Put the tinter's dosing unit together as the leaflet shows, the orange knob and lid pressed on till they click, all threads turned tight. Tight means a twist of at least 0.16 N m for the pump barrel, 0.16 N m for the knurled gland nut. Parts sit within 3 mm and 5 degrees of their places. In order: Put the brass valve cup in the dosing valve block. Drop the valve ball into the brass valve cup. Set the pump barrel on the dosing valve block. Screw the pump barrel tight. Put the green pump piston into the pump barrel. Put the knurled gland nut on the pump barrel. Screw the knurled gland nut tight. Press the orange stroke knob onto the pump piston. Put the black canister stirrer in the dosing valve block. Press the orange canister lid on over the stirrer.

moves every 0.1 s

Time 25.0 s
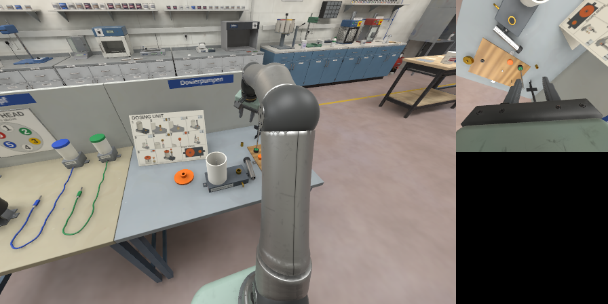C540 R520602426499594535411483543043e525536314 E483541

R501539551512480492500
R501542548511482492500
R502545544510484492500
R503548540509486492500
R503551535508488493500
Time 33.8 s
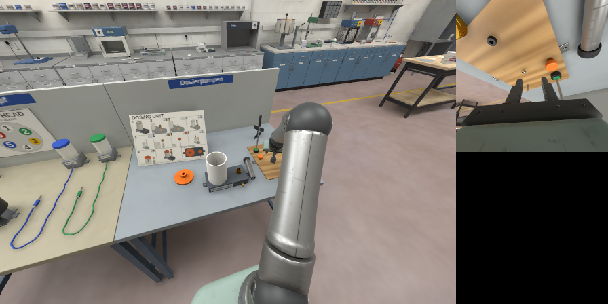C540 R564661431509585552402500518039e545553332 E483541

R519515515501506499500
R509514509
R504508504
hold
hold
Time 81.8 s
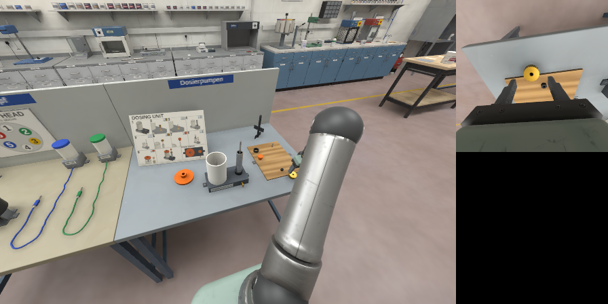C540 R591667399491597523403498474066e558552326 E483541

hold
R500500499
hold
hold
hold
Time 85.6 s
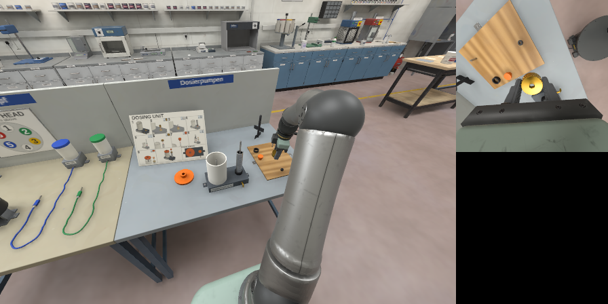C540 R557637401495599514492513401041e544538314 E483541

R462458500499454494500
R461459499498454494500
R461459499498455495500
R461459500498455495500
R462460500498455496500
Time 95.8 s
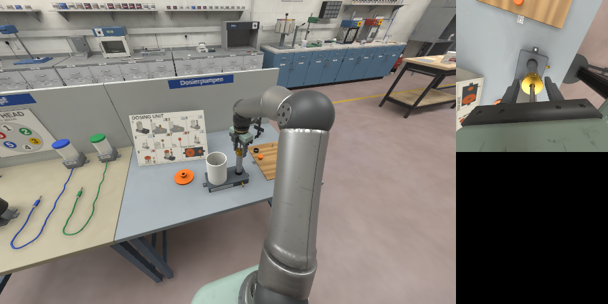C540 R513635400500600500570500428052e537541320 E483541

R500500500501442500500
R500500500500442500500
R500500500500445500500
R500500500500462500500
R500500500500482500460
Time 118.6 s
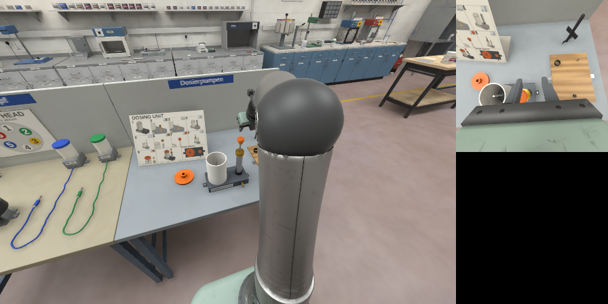C540 R519606410484582554595498531040e519528296 E483541

R527514557512509501500
R527516558514510501500
R527517558515511501500
R527517558515510501500
R527517558515509501500
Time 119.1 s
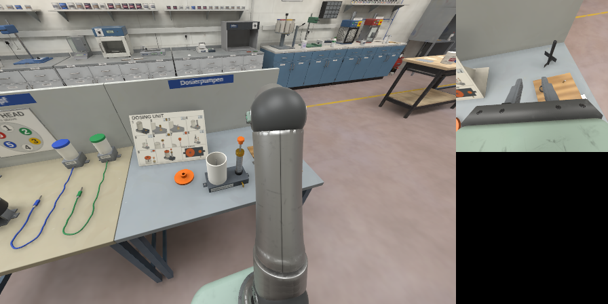C540 R534615445495565576599495511040e523540319 E483541

R526518555514509502500
R524518552513509502500e557536535
R524518553514509502500e565547534
R524519554515508502500e560558535
R522521547514507502500e543559532
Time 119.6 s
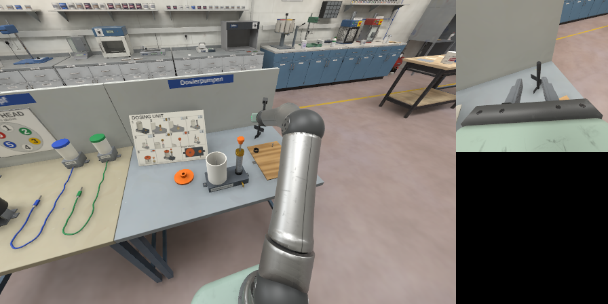C540 R547627474507545589600497494040e549562339 E483541

R517524538510505502500
R509523526506503501500
R504520516504501500500
R501511507502500500500
hold
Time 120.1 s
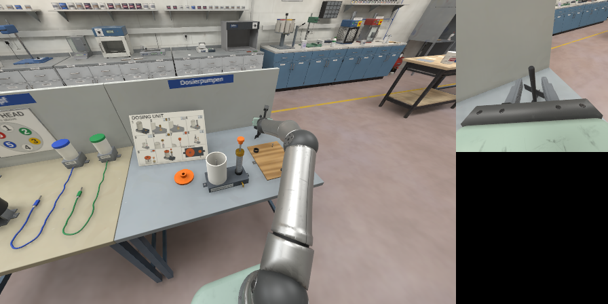C540 R553637486511536593599500488040e556582349 E483541

hold
hold
R501504509
R501507518
R501509521
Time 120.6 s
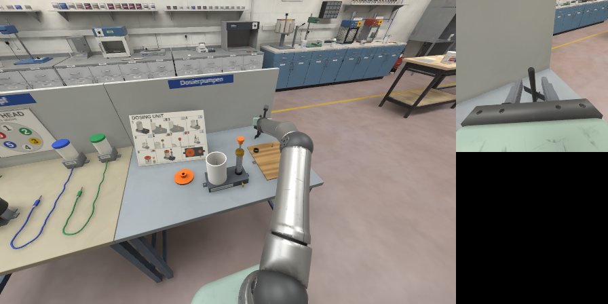C540 R553639490511536593599500489040e552586351 E483541

R502507519
R502506515
R500504512
R500501507
R499500504
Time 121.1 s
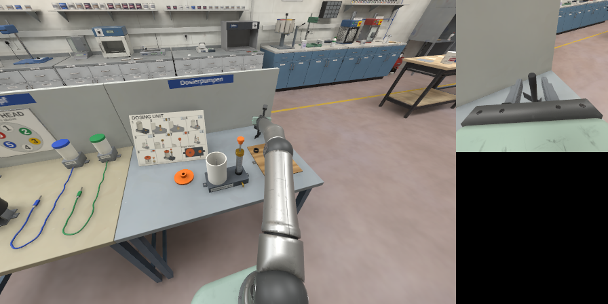C540 R553642498510536593599500489040e542595357 E483541

hold
hold
hold
R501500500500500500460
hold
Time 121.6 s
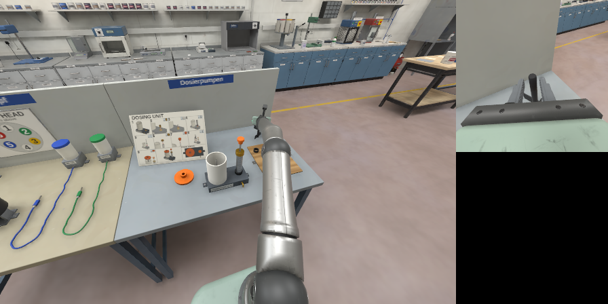C540 R554642498511536593599500489017e541596357 E483541

hold
hold
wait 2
R499491498
R497480495
R492472486500502500500
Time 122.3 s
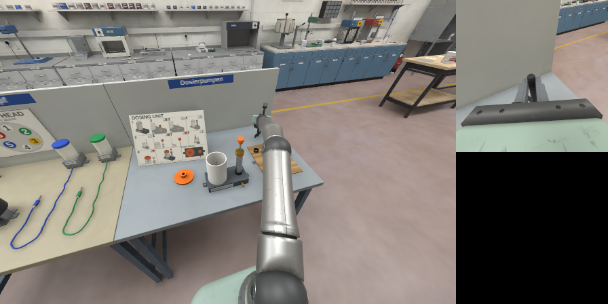C540 R553639498511536593599500489014e540592356 E483541

R485470476499503500500e505453483
R477468465499504500500e499444475
R471468457499506501500e490441470
R469469453500508501500e482445468
R470470452499509500500e477450467
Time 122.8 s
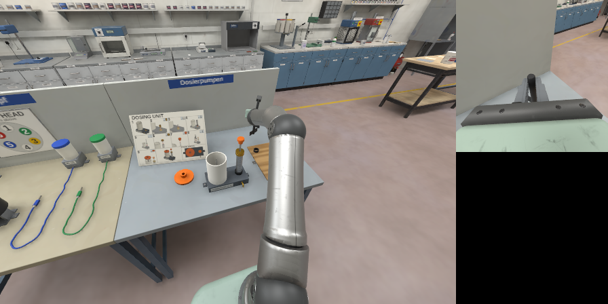C540 R540620478519536591598501479014e538563342 E483541

R470472452499510500500
R470472452499510500500
R469474451499509500500
R468476451499509500500
R468478450499510500500
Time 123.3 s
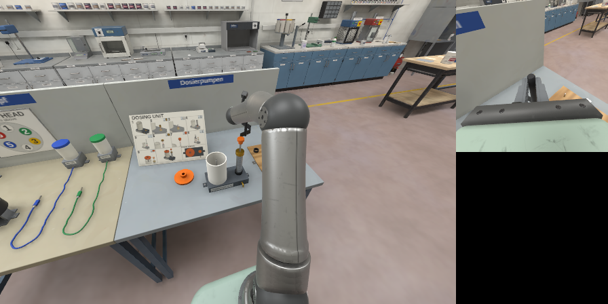C540 R525607454533537587594500465014e527543323 E483541

R467479449500510500500
R467481449500509500500
R467483449500509500500
R466485448500510500500
R466487447500510500500
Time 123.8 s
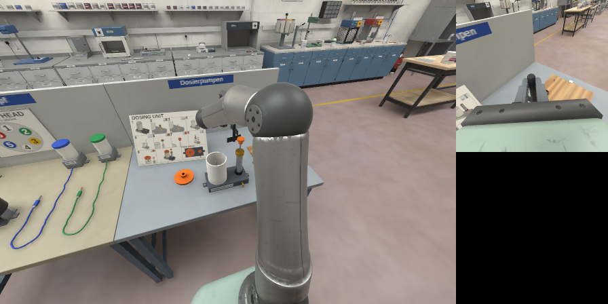C540 R506595423548536580585500448014e518533307 E483541

R466489447500509500500
R467490449500509500500
R470494455500507500500
R475499463500505500500
R482504474
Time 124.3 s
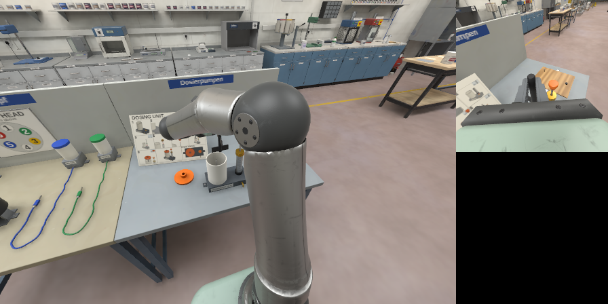C540 R489591397558535573578500438014e513530297 E483541

R488508484
R493510492
R497509496
R499505499
R500502500
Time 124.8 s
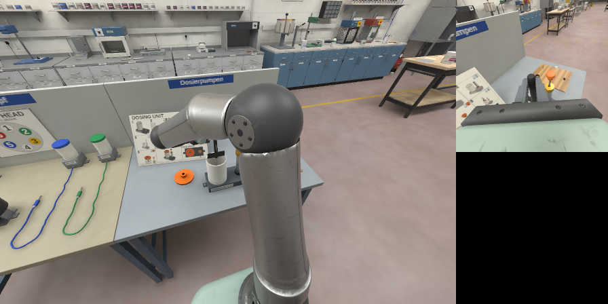C540 R486595392559536573577500437014e511530298 E483541

hold
hold
R500506500
R499512500
R499512501
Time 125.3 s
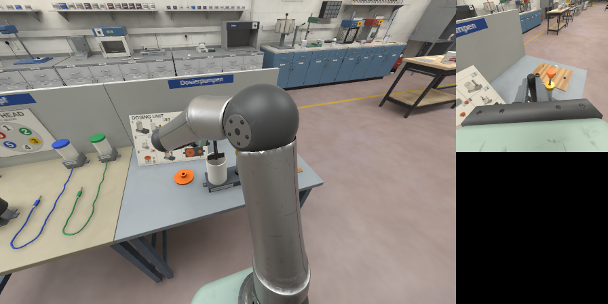C540 R485598392559536573578500437014e510531299 E483541

R500508500
R500506500
R500508500
R500513500
R500519500
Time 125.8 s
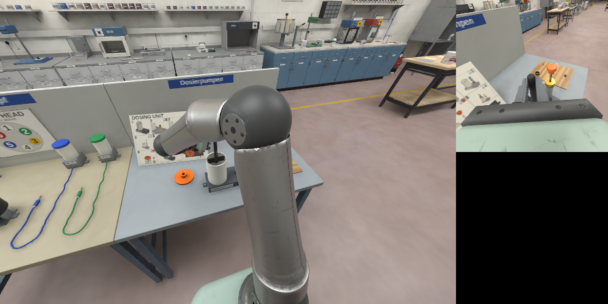C540 R485604392559536573578500437014e509532301 E483541

R500526500
R500532500e495510519
R500535500
R500535500
R499532500
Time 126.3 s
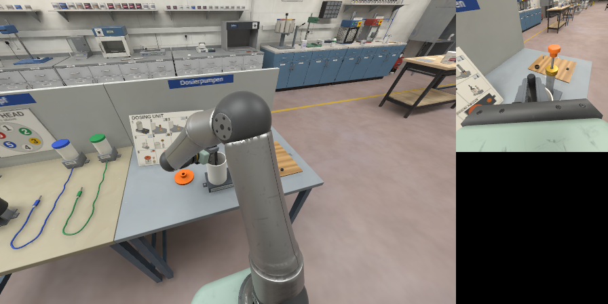C540 R485622392559535572577500437014e505538311 E483541

R500528500
R500522500
R500516499
R500511500
R500507500
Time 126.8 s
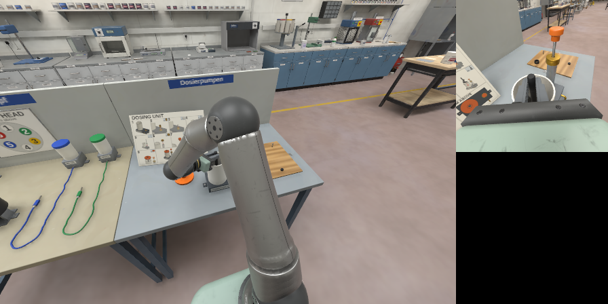C540 R486631392559536572578500437014e502543317 E483541

R500504500
hold
hold
R500501500499500500523
hold
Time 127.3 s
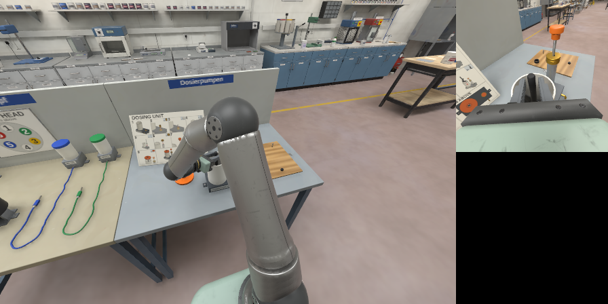C540 R486632392559536572578500437037e501543318 E483541

R500500500
hold
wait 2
R494493493
R487486486500500500519
R482485483499499500500
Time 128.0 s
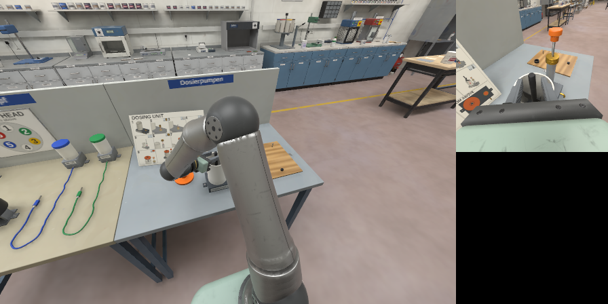C540 R483629389559536572578500437039e501541315 E483541

R479488487496497500500
R473495495490491501500
R467504503484485501500
R465514509481480501500
R463522511479476502500
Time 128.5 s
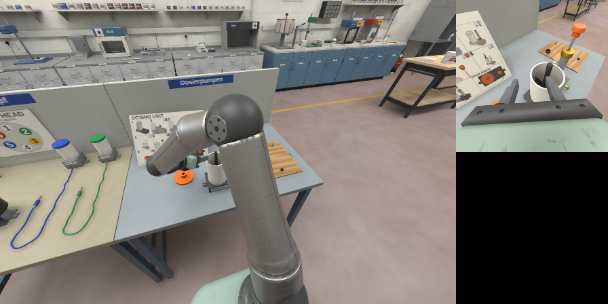C540 R467629388543553573589489456056e502539312 E483541

R465528511479473502500
R469532510480472503500e516507517
R472535508482471504500e518509521
R474537506484469504500
R475537505486468505500
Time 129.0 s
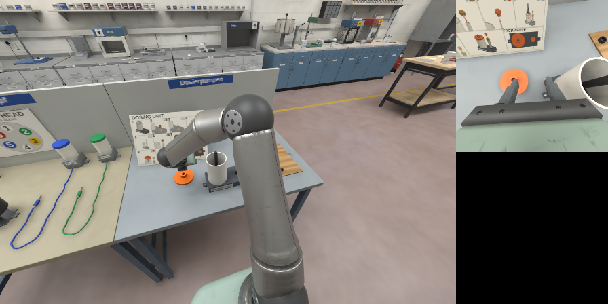C540 R450646392503578562598487512056e510543322 E483541

R477537505488469506500
R481534505491473506500
R485530504494479505500
R490524503496487503500
R495518503498494502500
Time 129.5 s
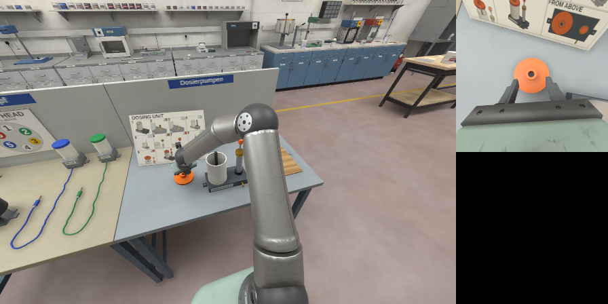C540 R440663395473586544584499554056e517554335 E483541

R498511502
R500504500500499500500
hold
hold
R497508504
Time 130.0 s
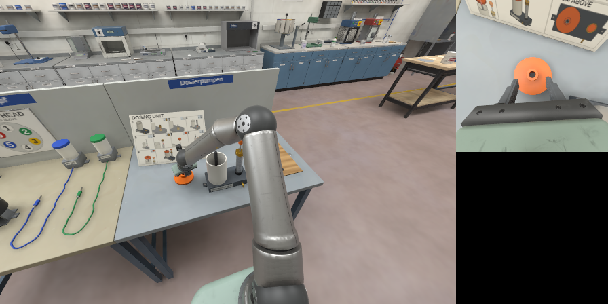C540 R440666395471586543583500556056e517556337 E483541

R495516508
R494519509
R495518508
R495514507
R496511506
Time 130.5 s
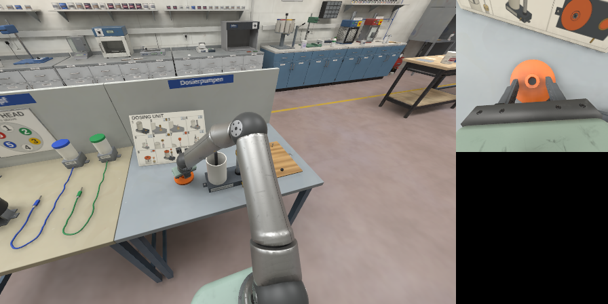C540 R437674399471586543583500556056e513563342 E483541

R498506504
R499503502
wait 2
R500500500500500500460
R500500500500500500460
R500500500500500500460
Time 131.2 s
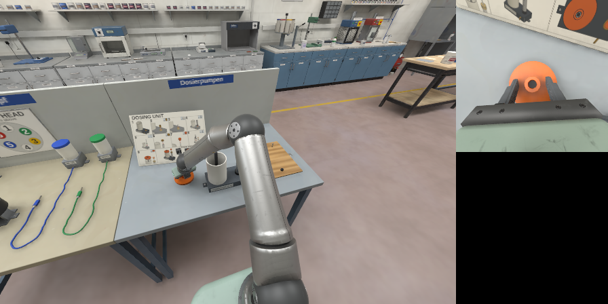C540 R436676401471586543583500556056e512565343 E483541

hold
R500500500500500500460
R500500500500500500469
hold
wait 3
R501490500
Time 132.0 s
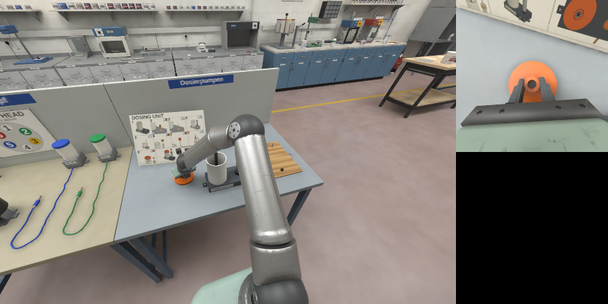C540 R436676401471586543583500556030e512565343 E483541

R502478500
R506467501500501500500
R509459503500503500500e521482489
R515450505500505500500
R519444506499506500500
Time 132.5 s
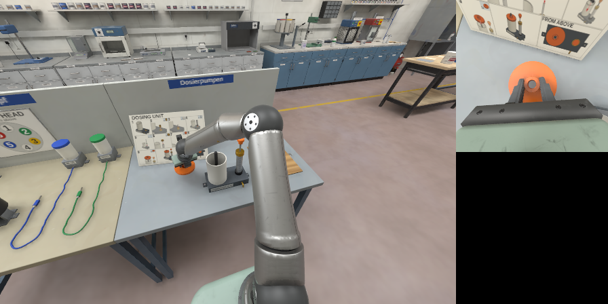C540 R440657402473586544585500552030e520556337 E483541

R521441506499506500500
R523442507500506500500
R526444505500506500500
R529447501500506500500
R533455497500506500500
